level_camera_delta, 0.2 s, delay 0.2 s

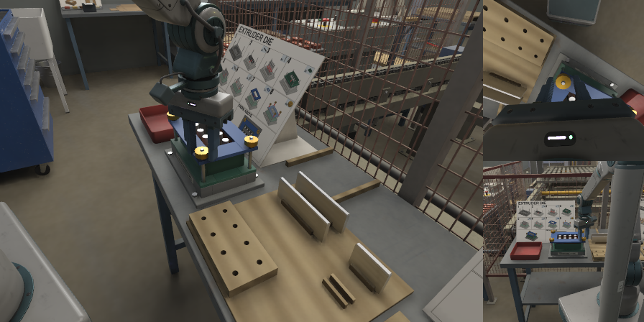R -67 310 476, -1 100 0, -89 -1 46, 39. Base. Camera 427, 2 57 82, 100 -3 0

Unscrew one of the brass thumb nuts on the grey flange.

R500500499499614500500 B500500500
